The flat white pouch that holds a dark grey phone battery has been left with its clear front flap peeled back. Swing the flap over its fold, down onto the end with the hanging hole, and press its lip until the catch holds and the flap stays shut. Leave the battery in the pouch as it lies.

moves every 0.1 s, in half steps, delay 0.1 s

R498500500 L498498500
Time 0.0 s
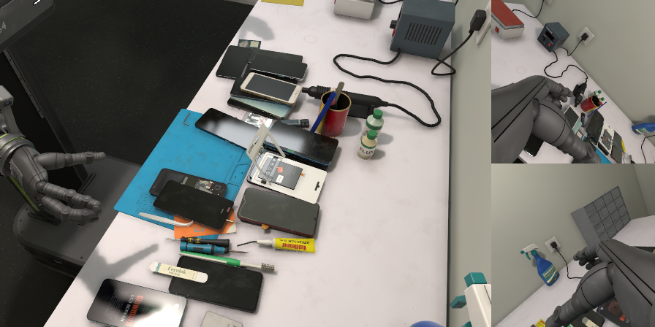C552 R448610329595529515519490402081t513490603i518589604m503590605r489590602l476588586e343646355 L484594482519525405412462472081t513510603i518411604m503411605r489410602l476412586e400616549

Rt506503501i500503499m500501500
Rt531522501i501508497m500508499r500503499
Rt549548489i503521488m500521494r499511496l498504498
Rt543570472i504527481m500528489r497524487l495508494
Rt510575460i504523481m500525486r496526483l492513488
Rt489554469i502514486m500518486l492512488
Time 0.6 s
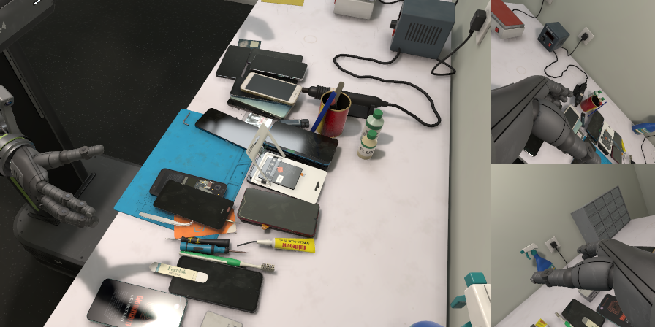C552 R448610329595529515519490402056t567544588i521612590m503614598r488607595l474592583e343646355 L484594482519525405412462472081t513510603i518411604m503411605r489410602l476412586e400616549

Rt483529483i501503497m500508493r499507493l495506493
Rt492508495i499499501m500502499
Rt495495505i494478517m500483511r500491508l499499501
Rt492483510i492450524m500438513r502456517l501481510
Rt484471509i494432518m501416483r505424498l508448505
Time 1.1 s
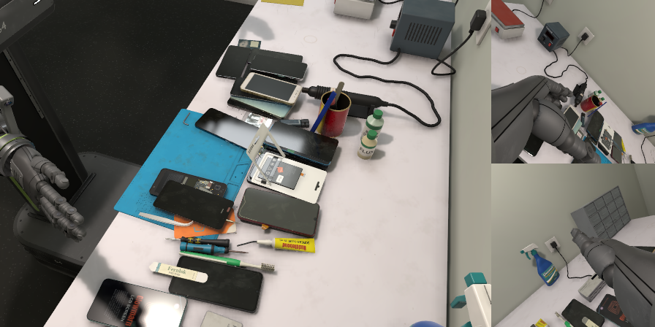C552 R448610329595529515519490402018t549581568i519608594m503615596r486614589l468598578e343646355 L484594482519525405412462472081t513510603i518411604m503411605r489410602l476412586e400616549

Rt475464500i497446506m502435465r506428465l513437480
Rt477469496m502470465r503459458l511455465
Rt484480495i501486497m501494485r501489472l507484470
Rt493491497m500498494l503499485
Rt497497498m500500495r500500495
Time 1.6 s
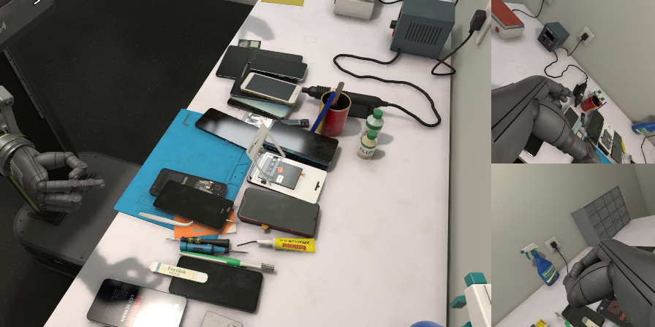C552 R448610329595529515519490402000t521540570i514544606m505537567r491534559l481532554e343646355 L484594482519525405412462472081t513510603i518411604m503411605r489410602l476412586e400616549

R498504500t499499499m500500496 L498504500
R498518500t499499499l500500499e500518500 L498518500e498520500
R498536500t499499499e500536500 L498536500e498538500
R498550498e498550502 L498550498e498550500
R498552498t499499500e498550502 L498554498e498552498
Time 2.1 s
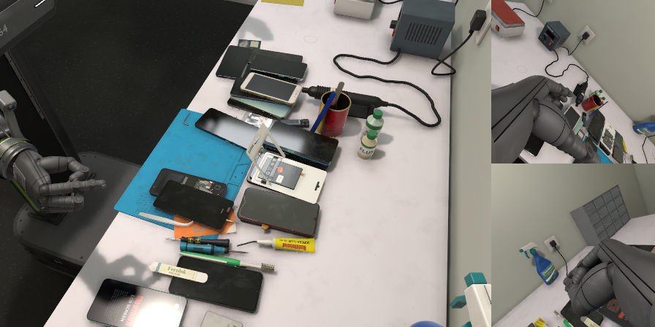C552 R448614329594529515519490402000t519537568i515541605m505537562r491534555l481532550e343651355 L484599482519525405412462472081t513510603i518411604m503411605r489410602l476412586e399622548

R498548500t499500500e500548500 L498548498e500548500
R498532500e504542494 L498532500e504538502
hold
hold
hold
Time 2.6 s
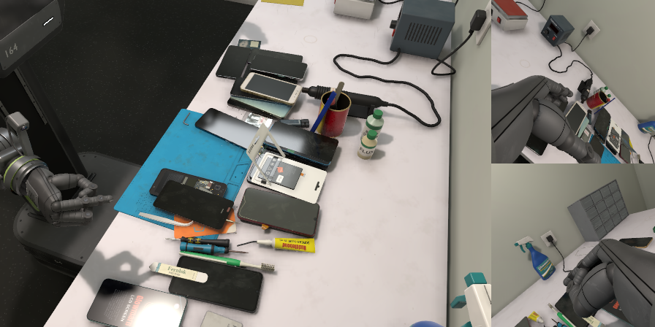C552 R448622329595529515519490402000t518537568i515541605m505537562r491534555l481532550e343658355 L484607482519525405412462472081t513510603i518411604m503411605r489410602l476412586e400629549

hold
hold
R508506514492496502500
R519510528484490506500
R529514543476484509500
R535516551470480511500
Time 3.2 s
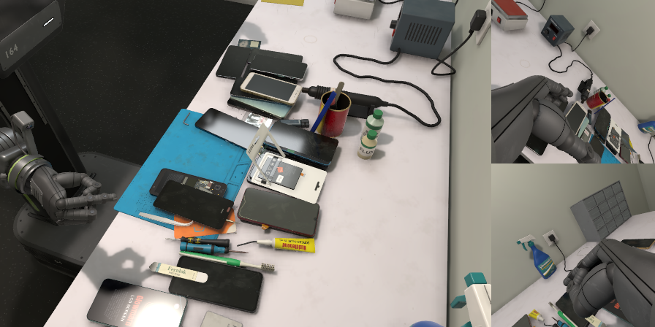C552 R450623331594531516521486403000t518537568i515541605m505537562r491534555l481532550e344658354 L484607482519525405412462472081t513510603i518411604m503411605r489410602l476412586e400629549

R539516559468478513500
R540514561468478513500
R540514561468478513500e527490471
R538514563466478513500e529490471
R538514563466478513500e535490473
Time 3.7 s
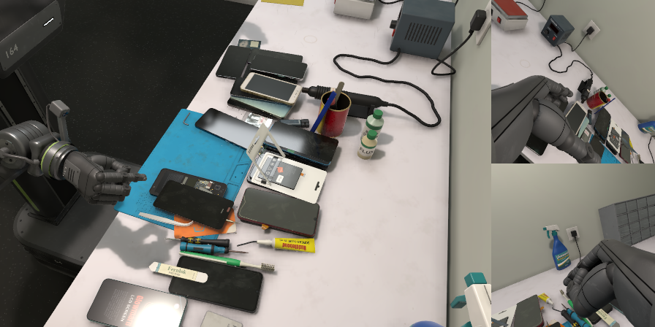C552 R459627344587544521538467414000t518537568i515541605m505537562r491534555l481532550e348657350 L484607482519525405412462472081t513510603i518411604m503411605r489410602l476412586e400629549

R538512563466478513500e539490475
R540514563468478513500e543490477
R540514561468478513500
R540514561468478513500
R540514561466478513500
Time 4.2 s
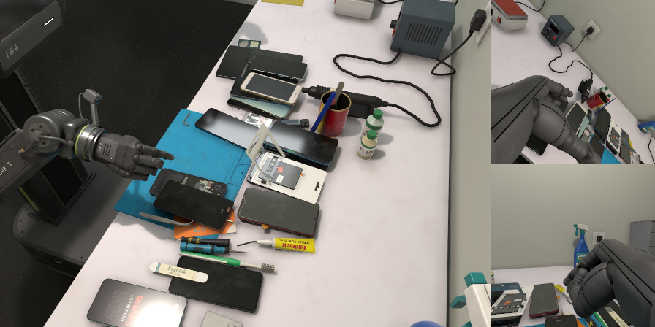C552 R469632360577560521556450434000t518537568i515541605m505537562r491534555l481532550e360655345 L484607482519525405412462472081t513510603i518411604m503411605r489410602l476412586e400629549

R540516561466478513500
R541520559468478513500
R543524553468478511500
R543528547470478511500
R537528531474482511500
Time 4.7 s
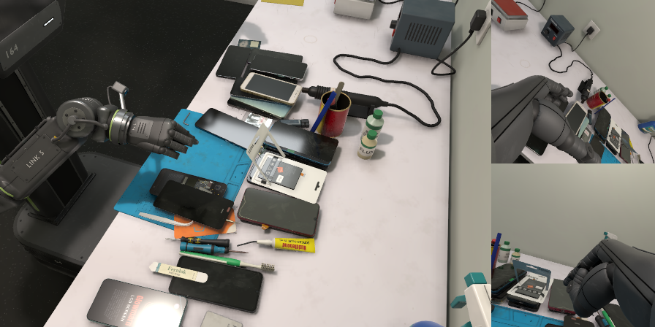C552 R478637373568572516571442459000t518537568i515541605m505537562r491534555l481532550e373652344 L484607482519525405412462472081t513510603i518411604m503411605r489410602l476412586e400629549

R528526517480486508500
R516518506488492504500
hold
hold
R498498498500498500500
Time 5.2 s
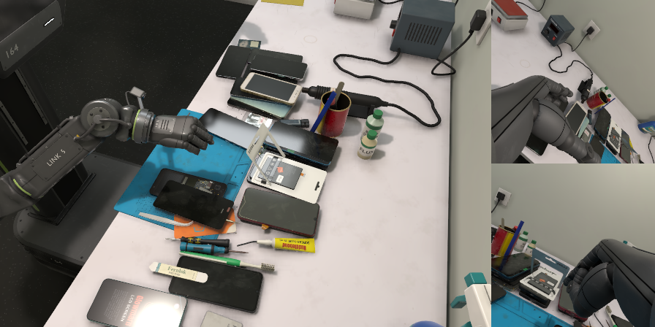C552 R483641376563577512576442472000t518537568i515541605m505537562r491534555l481532550e376651343 L484607482519525405412462472081t513510603i518411604m503411605r489410602l476412586e400629549

hold
hold
R514508514502502502500e518502514
R533516529504504502500e537508533
R559522535506506504500e557508549
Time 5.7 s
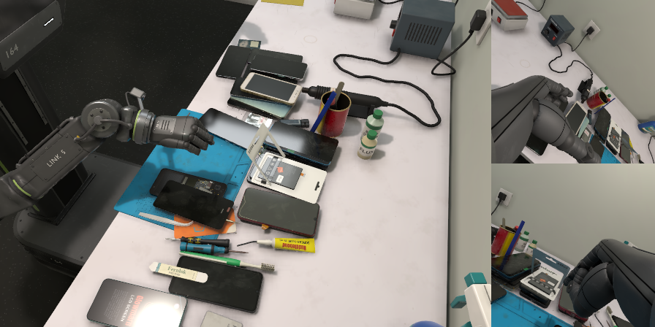C552 R485642377563577513577442471000t518537568i515541605m505537562r491534555l481532550e379651345 L484607482519525405412462472081t513510603i518411604m503411605r489410602l476412586e399629549

R577522530508508504500e569502554
R584510512508508506500
R582498496508508504500
R576482482508508504500 L496498498
R571472476506508504500
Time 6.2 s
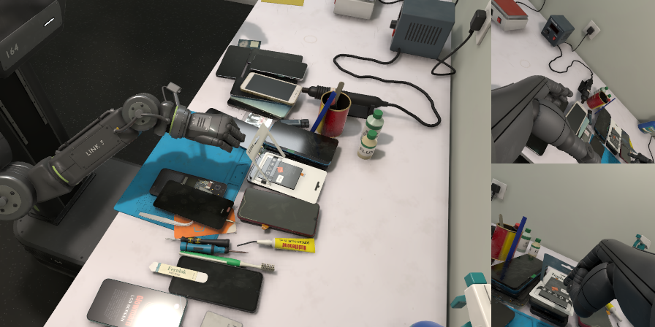C552 R502645381560578514577447464000t518537568i515541605m505537562r491534555l481532550e394649354 L484607482519525405412462472081t513510603i518411604m503411605r489410602l476412586e400629549

R569468470506508504500
R569472468506508504500
R571484466508506504500
R573496466508506504500
R571512464508508504500
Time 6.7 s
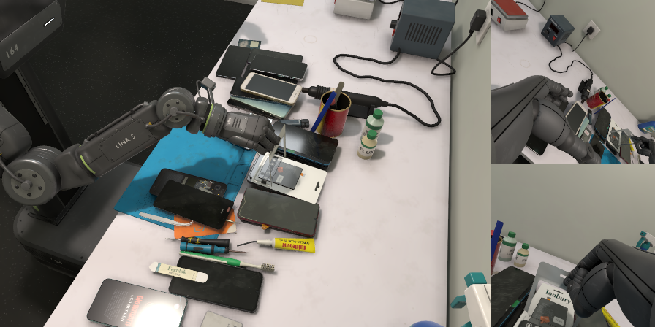C552 R517641375558580515577452458000t518537568i515541605m505537562r491534555l481532550e405642356 L484607482519525405412462472081t513510603i518411604m503411605r489410602l476412586e399629548

R569526464506508504500
R563542468506508504500
R557554471508508504500
R547564475508508504500
R537568479506508504500
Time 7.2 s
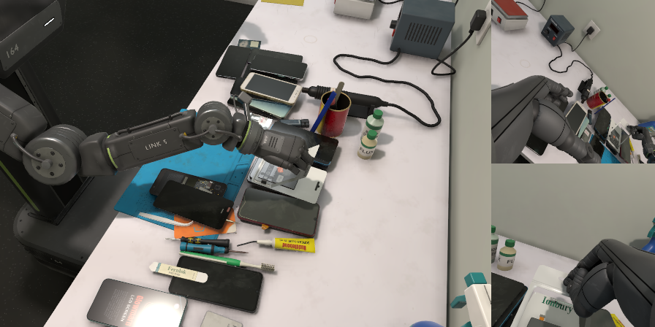C552 R533648369556581516576457451000t518537568i515541605m505537562r491534555l481532550e416633362 L484607482519525405412462472081t513510603i518411604m503411605r489410602l476412586e399629548

R526562485506508504500
R516554490e529464525
R506542494504504502500e520470516
R500530496e514480510
R498524498e510486510
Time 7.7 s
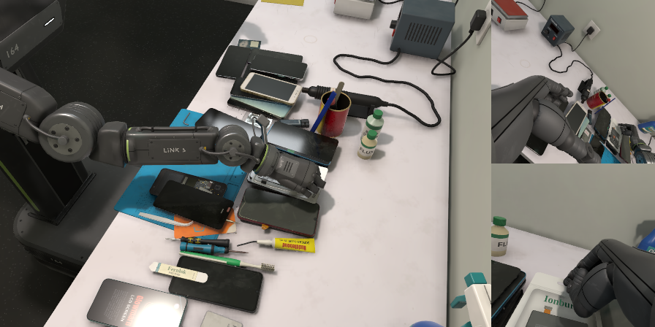C552 R539662366555582517575462446000t518537568i515541605m505537562r491534555l481532550e423625369 L484607482519525405412462472081t513510603i518411604m503411605r489410602l476412586e399629548

R498522498e510488510
R498518498e508490510
R496516496
hold
Ri499498499
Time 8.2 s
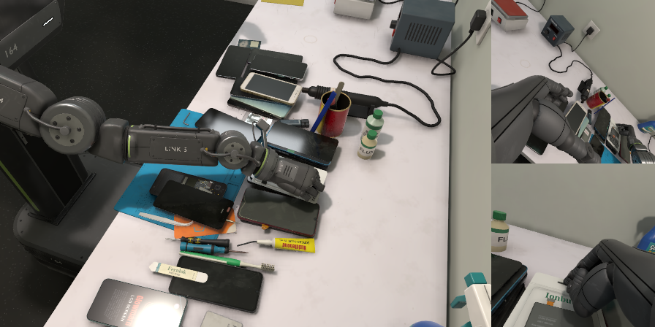C552 R539664366556581517574461446000t518537568i515541605m505537562r491534555l481532550e424623370 L483606482519525405412462472081t513510603i518411604m503411605r489410602l476412586e400629549

hold
R498514496
R498504494
R498492496i500499500
R496472496e491504472
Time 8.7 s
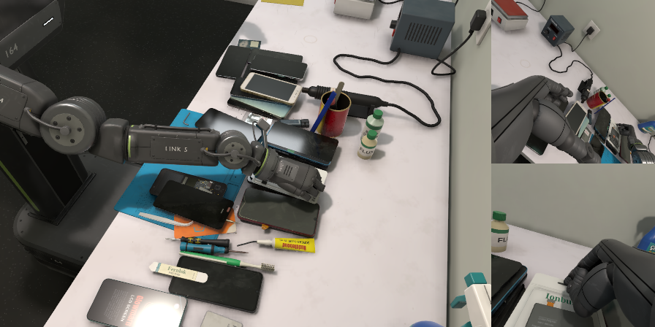C552 R540663366555581518574461446000t518537568i514541605m505537562r491534555l481532550e424623370 L484607482519525405412462472081t513510603i518411604m503411605r489410602l476412586e400629549

R490450496500500500500i500498500e485508458
R470424497498498498500e468520437
R446410493498496498500i500499500
R420410490500494498500
R402418486500494498500
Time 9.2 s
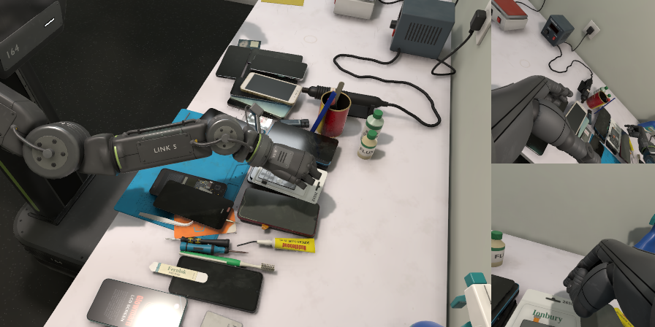C552 R534650365555582517575460446000t518537568i514540605m505537562r491534555l481532550e419627359 L484607482519525405412462472081t513510603i518411604m503411605r489410602l476412586e399629549

R388432485500494496500
R384444483i500501500
R394460485500496498500
R414474486
R446486491
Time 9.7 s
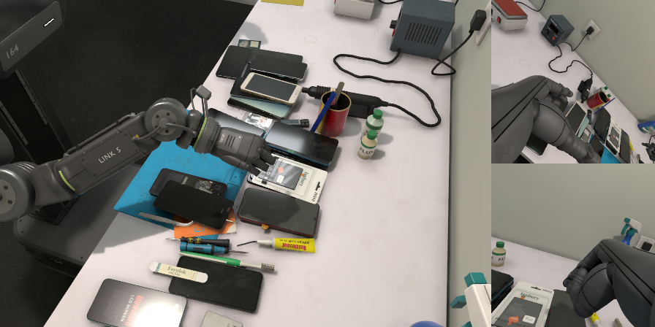C552 R509636361557580518575459449000t518537568i515538604m505537562r491534555l481532550e399635340 L484607482519525405412462472081t513510603i518411604m503411605r489410602l476412586e399629549

R474494495500498500500i500501500
hold
Ri500501500
Ri500501500
hold
Ri499503501
R498498498
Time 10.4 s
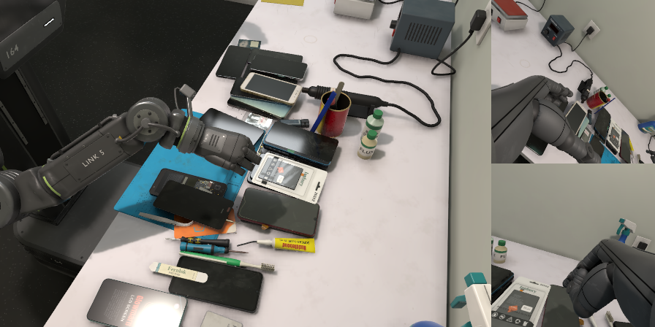C552 R506636361556580519576459450000t518537568i515538604m505537562r491534555l481532550e397636338 L484607482519525405412462472081t513510603i518411604m503411605r489410602l476412586e400629549

R496498498i500501501
Ri500501500
R496498498i500501500
hold
Ri500499500
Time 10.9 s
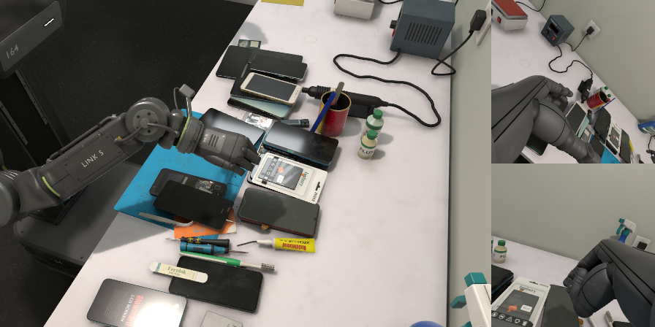C552 R506636361556580519576459450000t518537568i515540604m505537562r491534555l481532550e397636338 L484607482519525405412462472081t513510603i518411604m503411605r489410602l476412586e399629549

hold
Rt500500502i500501501m500500501
Rt499498515i499514503m500501510r500499504l500500501
Rt497484532i499531504m499511529r500501521l501498512
Rt496464534i501541501m498537540r498523543l499509532
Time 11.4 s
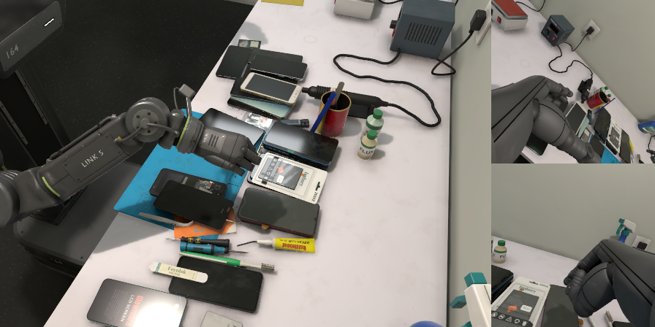C552 R506635361556580519576459450000t517535583i514551607m505537574r492532562l482531553e397636338 L484607482519525405412462472081t513510603i518411604m503411605r489410602l476412586e399629549

Rt496456521i503535498m499548531r497546542l495536539
Rt498469506i502524495m500536514r498554524l494553524
Rt499483499i503512497m500521501r500532506l496546504
Rt500493499m500510500r501516498l500521496
Rt500496499r500507499l501508497
